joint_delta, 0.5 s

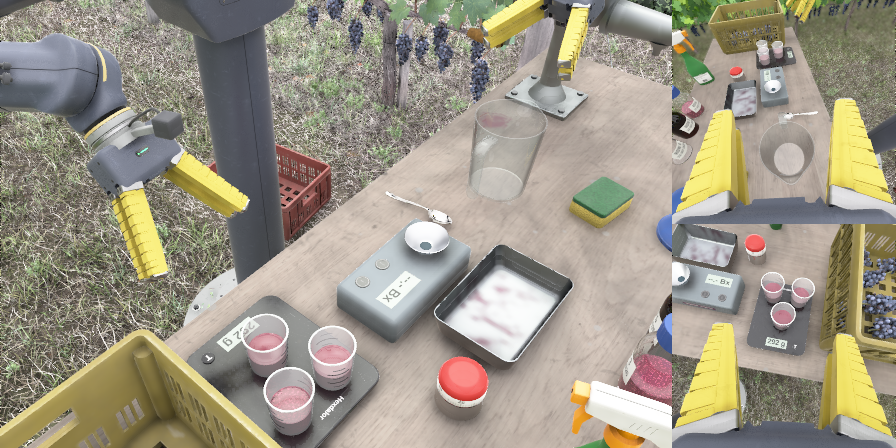R joints 102 95 -107 134 -139 62 27, 482 -479 1072, 68 6 -73, 9 -100 0, 110. L joints 83 43 -83 92 157 -64 132, 608 72 1140, -11 -89 -45, -99 11 2, 110. Camera 946 -769 1595, -47 55 -69, 77 64 -1

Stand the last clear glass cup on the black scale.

done
